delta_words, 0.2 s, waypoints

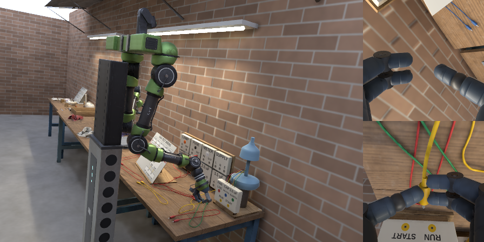R 219 731 1442, 18 98 11, -66 4 75, 2, tips 0 -8 126, 12 11 130, -12 11 131. L -233 388 2171, 64 66 39, -77 55 33, 24, tips 0 21 130, 12 -20 131, -12 -20 131. Base. Camera 808, 2 19 98, 99 -13 0

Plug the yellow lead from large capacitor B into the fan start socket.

R right 72 down 25 away 15 tipnear 1 cw 1 tipleft 1 close 2t500518486i500482489m500482488 L right 0 tipaway 0 open 1t500500500i500500500m500500500 B500500500
